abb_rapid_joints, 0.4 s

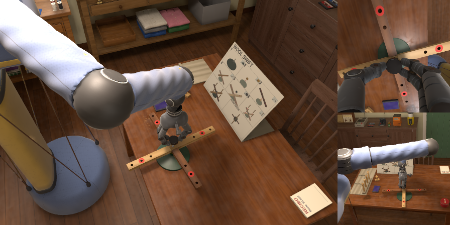R joints 87 64 -123 108 -57 -13 -40, 593 -483 902, 1 -1 -100, -99 16 -1, 32, tips 0 -29 176, 15 26 178, -15 25 178. Torso joints 928. Base. Camera 338 -1143 1917, 21 61 -77, 95 -32 1
MoveAbsJ [87.4,64.5,-122.9,108.5,-56.5,-12.8,-39.8], vmax, fine, tool0;
g_MoveTo 32.4;
Set_thumb [0.0,-29.2,176.4];
Set_index [15.2,26.3,178.2];
Set_middle [-15.2,25.0,177.8];
Set_torso [927.7];
Set_base [0.0,0.0,0.0];

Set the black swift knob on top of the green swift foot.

MoveAbsJ [84.8,64.5,-121.7,107.3,-55.4,-13.4,-41.5], vmax, fine, tool0;
g_MoveTo 17.8;
Set_thumb [0.0,-19.4,173.6];
Set_index [15.2,18.6,176.2];
Set_middle [-15.2,18.1,175.8];
